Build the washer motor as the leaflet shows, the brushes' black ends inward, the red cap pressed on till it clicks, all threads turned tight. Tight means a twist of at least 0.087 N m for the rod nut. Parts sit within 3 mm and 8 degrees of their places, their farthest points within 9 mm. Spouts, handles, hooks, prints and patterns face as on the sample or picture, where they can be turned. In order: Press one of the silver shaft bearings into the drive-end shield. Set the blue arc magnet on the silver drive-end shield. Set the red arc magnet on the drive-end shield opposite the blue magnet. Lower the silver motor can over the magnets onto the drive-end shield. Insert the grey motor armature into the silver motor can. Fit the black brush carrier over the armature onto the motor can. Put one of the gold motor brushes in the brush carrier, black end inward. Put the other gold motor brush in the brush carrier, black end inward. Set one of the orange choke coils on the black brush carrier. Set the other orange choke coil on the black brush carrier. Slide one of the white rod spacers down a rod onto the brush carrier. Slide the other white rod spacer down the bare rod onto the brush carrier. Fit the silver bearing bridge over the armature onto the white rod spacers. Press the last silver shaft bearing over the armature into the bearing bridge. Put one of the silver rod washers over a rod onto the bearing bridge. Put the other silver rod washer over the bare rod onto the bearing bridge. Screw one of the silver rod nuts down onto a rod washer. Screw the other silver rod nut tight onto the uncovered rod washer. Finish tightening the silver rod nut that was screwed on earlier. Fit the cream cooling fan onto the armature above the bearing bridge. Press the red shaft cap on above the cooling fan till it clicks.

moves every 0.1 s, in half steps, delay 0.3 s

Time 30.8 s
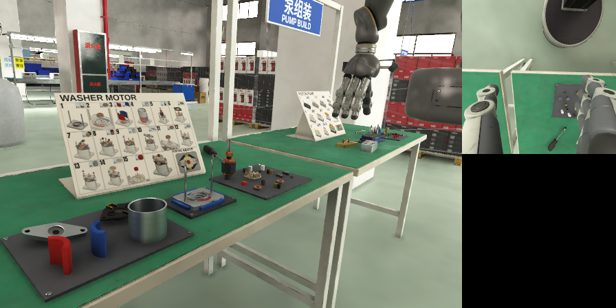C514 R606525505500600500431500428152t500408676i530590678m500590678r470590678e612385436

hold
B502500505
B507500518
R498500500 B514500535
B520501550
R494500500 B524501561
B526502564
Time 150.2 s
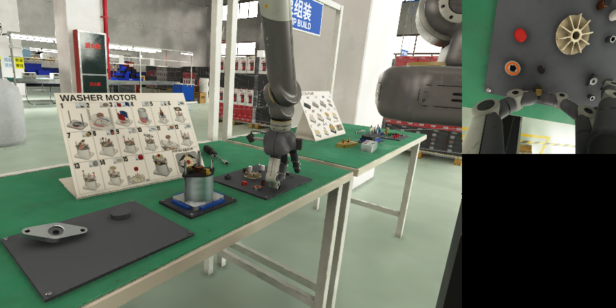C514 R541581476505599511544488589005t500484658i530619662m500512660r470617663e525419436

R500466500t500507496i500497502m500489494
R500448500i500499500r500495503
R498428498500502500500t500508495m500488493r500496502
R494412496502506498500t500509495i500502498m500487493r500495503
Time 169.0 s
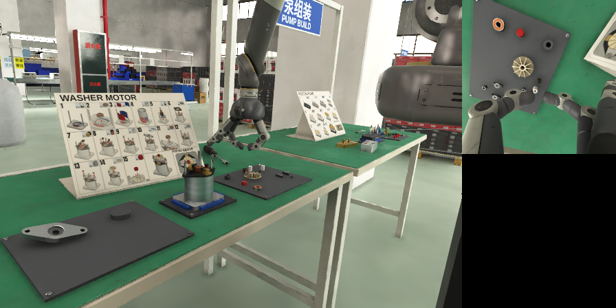C514 R517564511500600500410500543013t500481658i530623659m500517660r470623658e541418455

R500508500
hold
hold
hold
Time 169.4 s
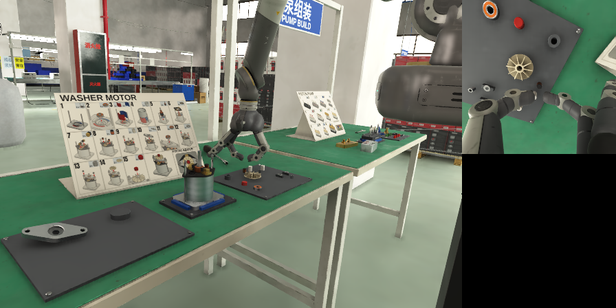C514 R518573512500600500408500538013t500481658i530623659m500517660r470623658e540423459

R500506502
R498514502
R496522500
R496526500
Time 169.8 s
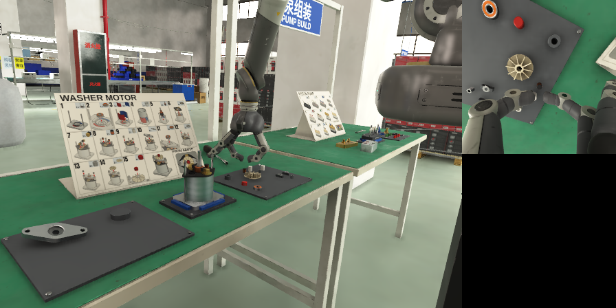C514 R518573512500600500408500538013t500481658i530623659m500517660r470623658e540424459

R500524500502498500500
R502518500
R500512498500500500500
R498506500
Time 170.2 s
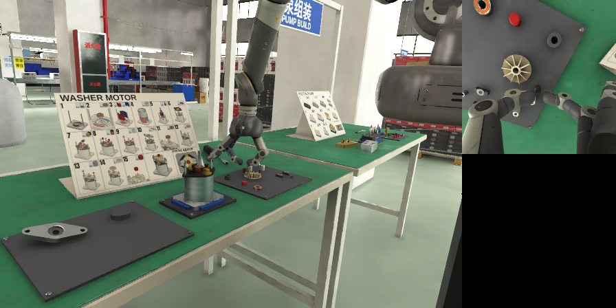C514 R517577512500600500408500538013t500481658i530623659m500517660r470623658e539427460

R500504500
hold
hold
Rt500504500i500502498m500495500
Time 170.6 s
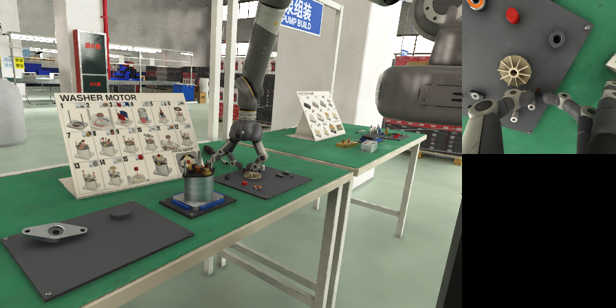C514 R517580512500600500407500538013t500481658i530623659m500517660r470623658e539429461

Rt500505500
Rt500505500m500495500
Rt500504500m500494500
Rt500499499m500499499
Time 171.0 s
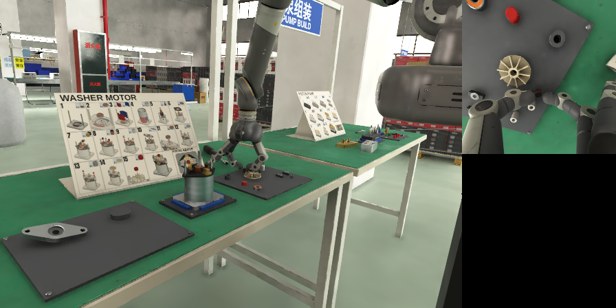C514 R517581512500600500407500538010t500482658i530623659m500515660r470623658e539429461

Rt500502498i500501499m500495497r500499500
R500502500i500499501r500498502
Rt500504498i500498502m500494497r500497503
Ri500497502r500498502
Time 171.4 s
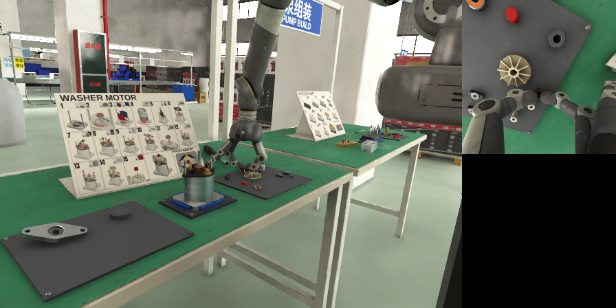C514 R517580512500600500407500538004t500484658i530622659m500512661r470623658e539429461

Rt500505498i500496503m500493497r500497502
Rt500505497m500492496r500496503
R500500500t500506497i500493505m500491496
R500494500i500493505m500491495r500499500
R500484500i500492505m500490495
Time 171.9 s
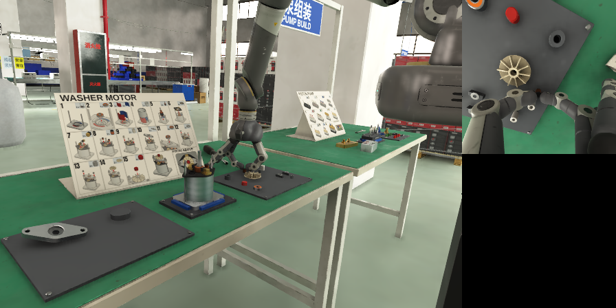C514 R517580512500600500407500538004t500484658i530618663m500512660r470618663e539429461

R500464500t500507496i500493504m500489494r500501499
R500446498500502500500t500508496i500493504m500488494r500502499
R498426494500504500500t500509495i500492504m500487493r500502498
R496410492500504500500i500492505r500502499
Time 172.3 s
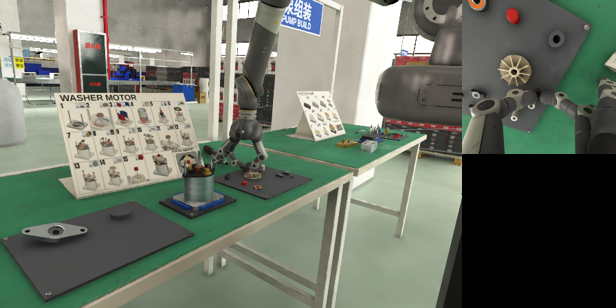C514 R517579512500600500407500538004t500484658i530611668m500512660r470610669e539428461

R493400486500504500500i500492504m500486492r500499500
R489400479498506498500i500494503r500495503
R480404465498506498500
R473414451498506498500i500497501r500494504
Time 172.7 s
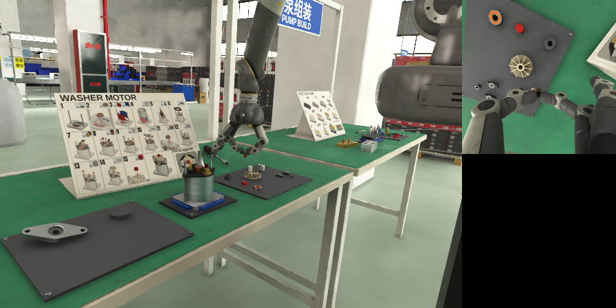C514 R516563511500600501408499540004t500484658i530602673m500512661r470610669e542417455

R464436434500506498500
R457462418500506498500
R451484411498506498500e480480439
R451496409498506498500r500501499e477488443
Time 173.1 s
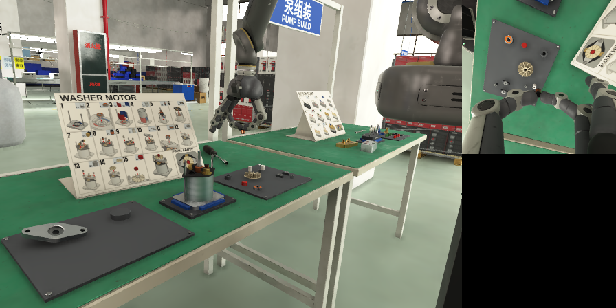C514 R512542504500600501410500544004t500484658i530596675m500511661r470605672e545403442

R451500407498504500500e481490445
R451500407498504500500e483490447
R451500407500506500500r500498501e483492449
R449502409500506500500
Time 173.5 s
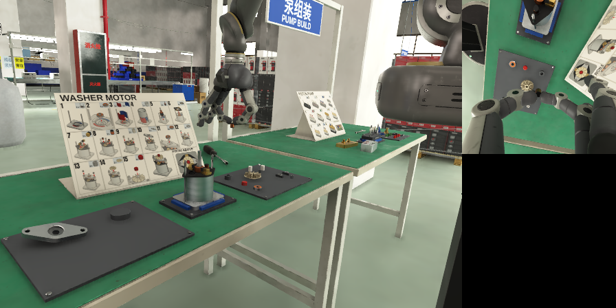C514 R502537485501600500412500548004t500484658i530594676m500511661r470602674e541397428

R451502407498506498500
R451504409498504500500r500497501
R451518411500504500500
R455534416500504500500
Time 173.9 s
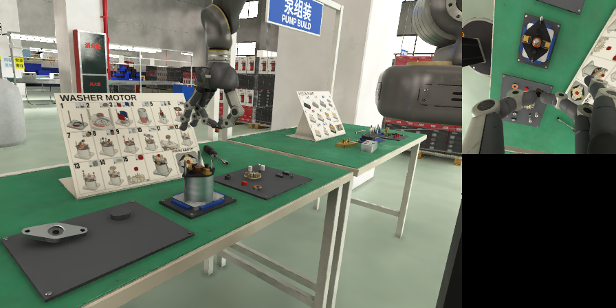C514 R491537464501600500414500552004t500484658i530594676m500511661r470602673e538395417

R467554440498504500500t500509494r500497501
R480566465r500496502
R493564486500502502500
R500552498
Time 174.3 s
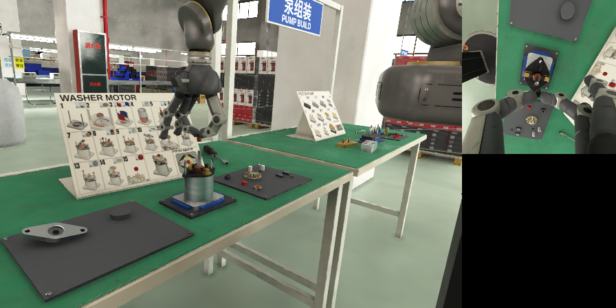C514 R481541445501600500416501555004t500484658i530594676m500511661r470599675e532397407

R502534500
R500520500
R500508502500500500500
hold
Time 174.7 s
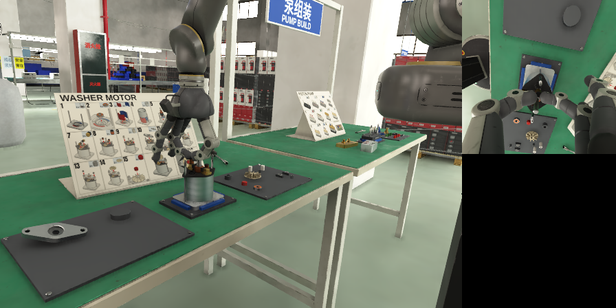C514 R478555440501600500417501556004t500484658i530594676m500512661r470595676e524405407

hold
R500500500
R500504500
R500508500
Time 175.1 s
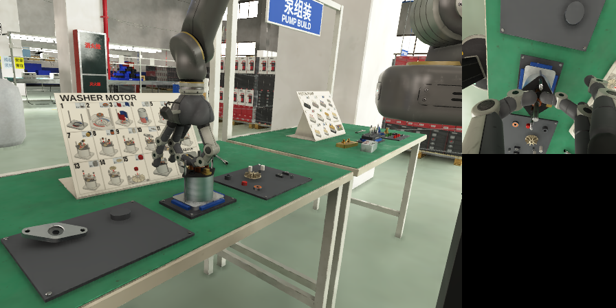C514 R478557440501600500417501556004t500484658i530594676m500512661r470595676e523407408

R500510502498500500500
R500510502
R500510500
R500510498
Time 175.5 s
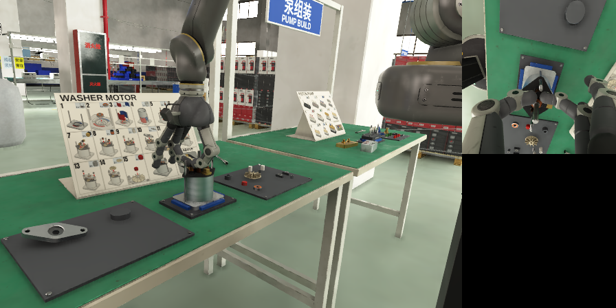C514 R478559440501600500417501556004t500484658i530594676m500512661r470595676e523407408

hold
R500506500
hold
hold
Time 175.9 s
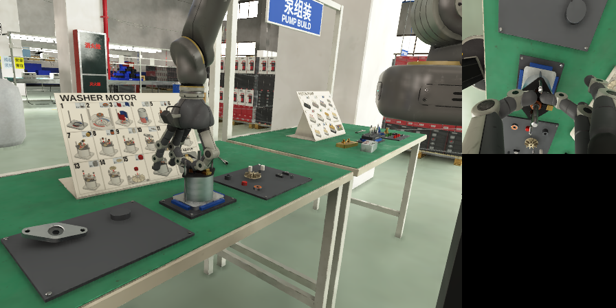C514 R478560440501600499417501556004t500484658i530594676m500512660r470595676e522408410

R500502500
R500500500t500507496m500490495
R500498500t500502499m500496499
Rt500499500m500501500
Rt500498500m500502500
Rt500496500m500504500
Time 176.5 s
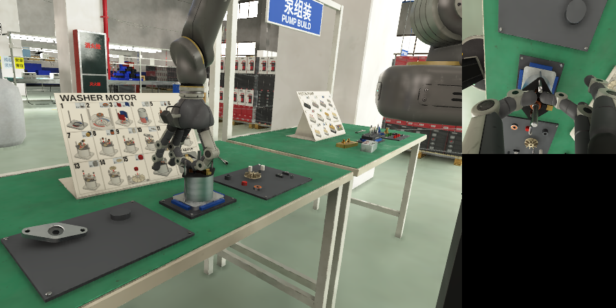C514 R478560440501600499417501556004t500484658i530594676m500511660r470595676e522408410

Ri500507497m500506500r500507497
Rt500498500i500518490m500504500r500517491
Ri500520489r500522486
Ri500519488r500518487
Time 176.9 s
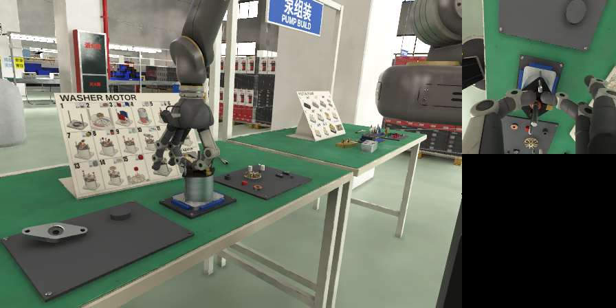C514 R478560440501600499417501556009t500482658i530595676m500514661r470595676e522408409

Ri500514490r500514489
R502498500i500510492r500509493
R502488500r500506495
R500476500
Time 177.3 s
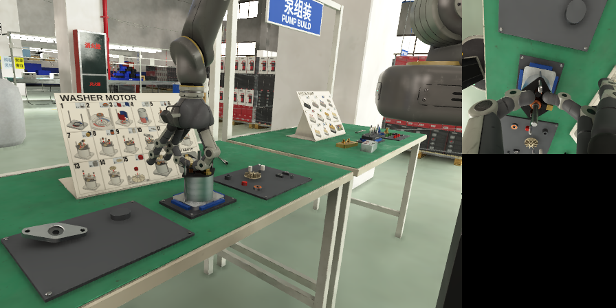C514 R478560440501600499417501556013t500480658i530616664m500517661r470616663e522408409

R500456502
R504442508i500501499r500501499
R520438533
R535444560500500500500
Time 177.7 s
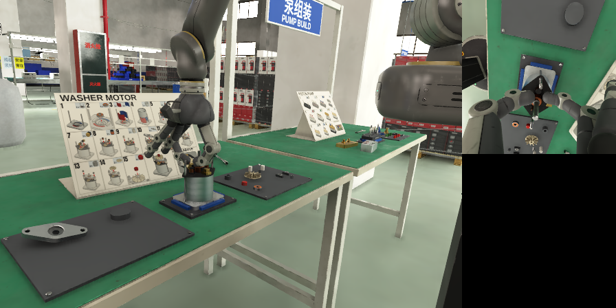C514 R478556440501600499417501556013t500480658i530624658m500517661r470624658e524406409

R547458581
R551474587
R551486589e520496539
R549490589
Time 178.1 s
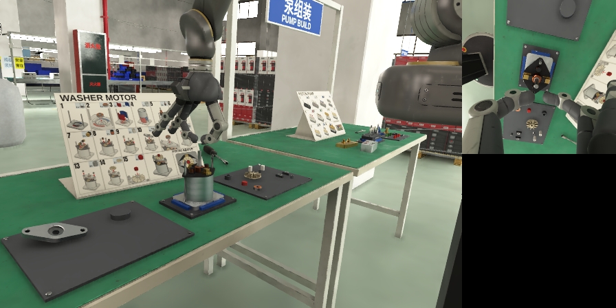C514 R484543449500600499417501556013t500480658i530624657m500517661r470624657e532398410

R551494589
R553496591
R553502591
R551506589502500500500
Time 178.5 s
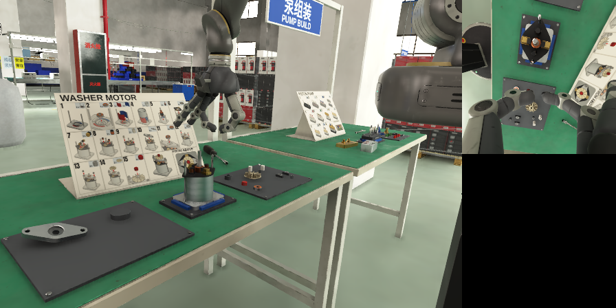C514 R495540469501600499417501556013t500480658i530625657m500517661r470624657e537397419

R551512589
R551518587
R549530585
R545542582
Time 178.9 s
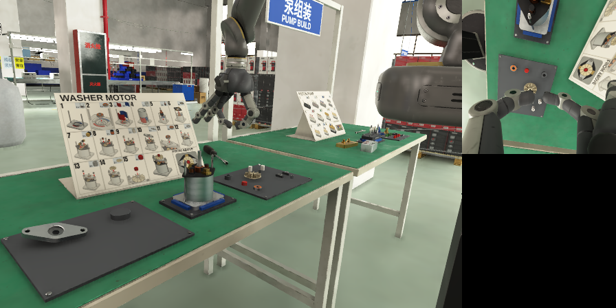C514 R507541489501600499417501556013t500480658i530625657m500517661r470624657e541398431

R540558572
R535570560
R527576545502500502500
R518576531
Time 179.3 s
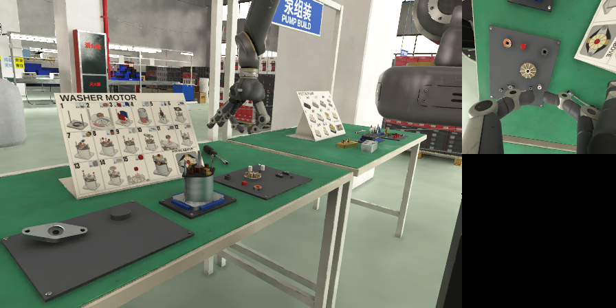C514 R517548508501600499417501556013t500480658i530625657m500517661r470624657e543406444

R511568515
R502554506
R500536502
R500522500
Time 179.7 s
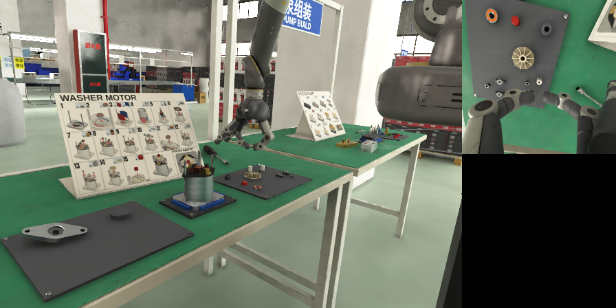C514 R523565517501600499417501556013t500480658i530625657m500517661r470624657e543418457

hold
hold
hold
R500500500
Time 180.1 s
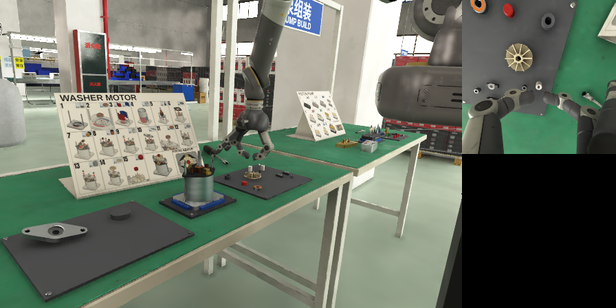C514 R523572517500600500417500556013t500480658i530625657m500517661r470624657e542424461

R500502500
R500508500
R500514500
R500520500
R500524500
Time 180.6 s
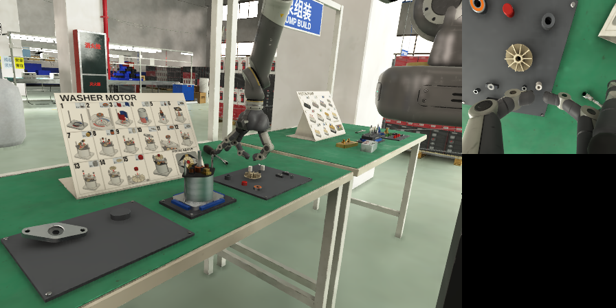C514 R523573517500600500417500556013t500480658i530625657m500517661r470624657e542424461

R500522500
R500518500
R500512500
R500508500
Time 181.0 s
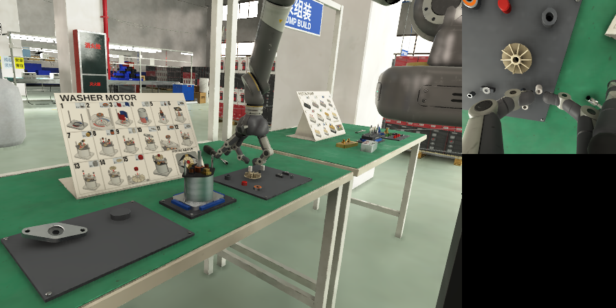C514 R523577517500600500417500556013t500480658i530625657m500517661r470624657e542427462

hold
hold
Rt500505500m500495500
Rm500494500
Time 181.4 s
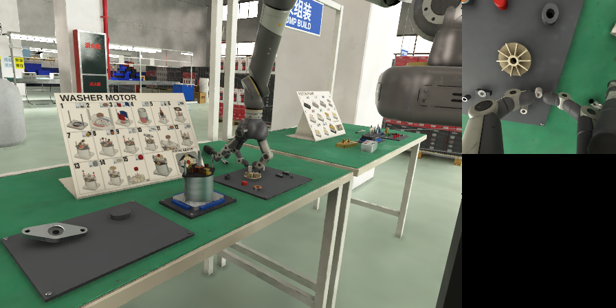C514 R523580517500600500417500556013t500480658i530625657m500517661r470624657e541430464

Rt500505500
Rt500500499m500499499
R500502500t500502498i500498502m500495497r500498502
Ri500494505m500494496r500495505
Rt500503498r500493506
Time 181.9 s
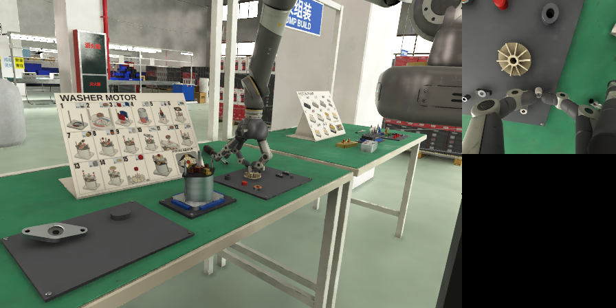C514 R523580517500600500417500556007t500483659i530625657m500514661r470624657e541430464

Rt500504498i500494505m500494497r500493506
Ri500493506m500493497
Rt500505497i500492506r500494504
Ri500494504m500492496r500495504
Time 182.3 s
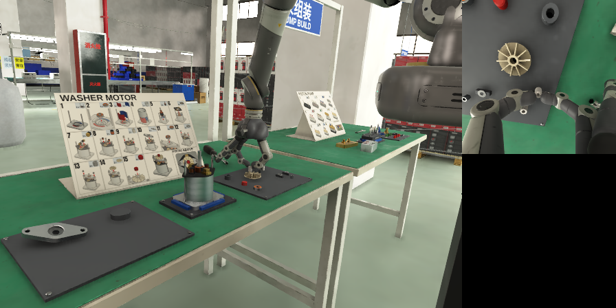C514 R523580517500600500417500556006t500483658i530620661m500513660r470621661e541430464

R500500500t500506497i500497502m500491496r500494504
R500494500i500496503m500490495r500494504
R500484500t500507496i500493504m500489494r500496502
R500464498t500508496i500494504m500488494r500495503e499474484
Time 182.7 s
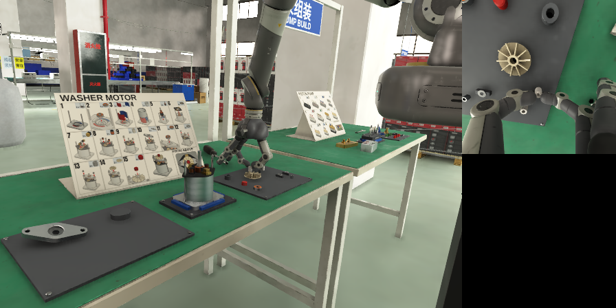C514 R523580517500600500417500556006t500483658i530612667m500513660r470614666e541430464

R500444498500502500500i500496502r500494504e501460476
R496424492t500508495i500495503r500492504
R493412486
R487404477i500495503
